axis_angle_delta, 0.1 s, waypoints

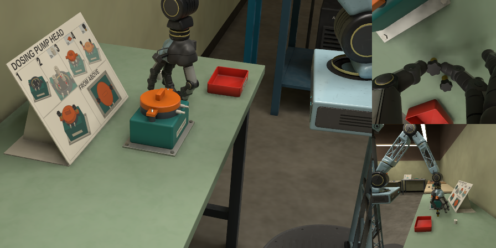R 562 -60 52, -1 0 -100, 81 -58 -1, 22, tips 0 -24 175, 30 94 176, 0 21 178, -30 94 176. Camera 248 1566 856, 15 -86 -48, -98 -19 3

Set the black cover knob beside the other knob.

position: 0.0 0.1 -0.8; rotation: -0.11 -0.39 0.92 0.9; gripper: 0.8; thumb: 0.0 1.3 -0.5; index: 0.0 0.0 0.0; middle: 0.0 -2.1 -0.8; ring: 0.0 0.0 0.0
